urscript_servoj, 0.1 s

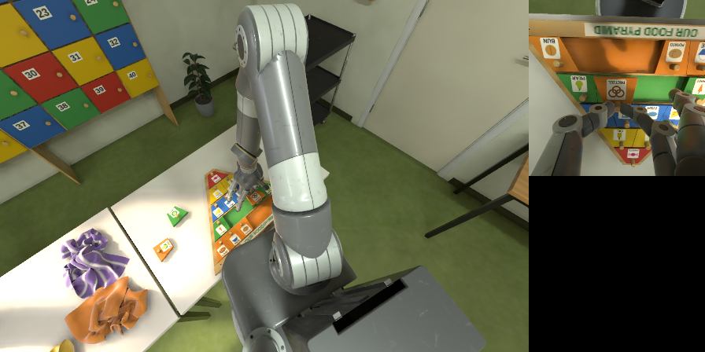R joints 12 40 8 132 -31 12 -87, 436 -28 92, 0 1 -100, -27 96 1, 6, tips 0 -15 175, 30 94 176, 0 15 177, -30 94 176. Torso joints 841. Base. Camera 2 125 946, 47 -24 -85, -45 -89 0
servoj([0.2170, 0.6922, 0.1429, 2.2977, -0.5338, 0.2029, -1.5251])
rq_move(244)
set_thumb([0.000, -0.015, 0.175])
set_index([0.030, 0.094, 0.176])
set_middle([0.000, 0.015, 0.177])
set_ring([-0.030, 0.094, 0.176])
set_torso([0.841])
set_base([0.000, 0.000, 0.0000])

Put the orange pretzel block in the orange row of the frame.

servoj([0.0975, 0.6594, 0.0683, 2.4376, -0.5095, 0.0689, -1.4216])
rq_move(255)
set_thumb([0.000, 0.005, 0.166])
set_index([0.030, 0.095, 0.176])
set_middle([0.000, -0.017, 0.162])
set_base([0.000, 0.000, -0.0002])
